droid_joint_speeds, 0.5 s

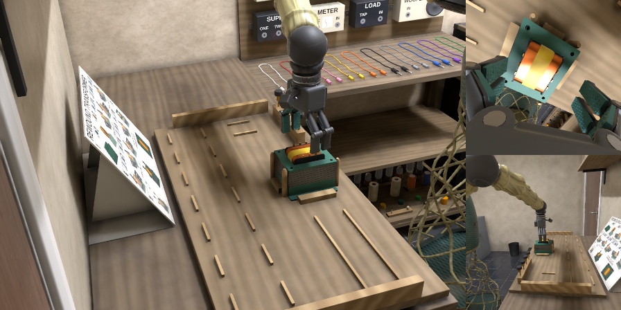R joints 113 39 60 111 102 70 68, 687 -121 129, 0 0 -100, -4 -100 0, 109. Torso joints 622. Camera 1353 739 728, -41 -76 -51, -86 50 -5

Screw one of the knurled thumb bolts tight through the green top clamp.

[0.06, 0.46, 0.01, 0.32, -0.12, 0.15, -1.68, 0.68, 0.002]
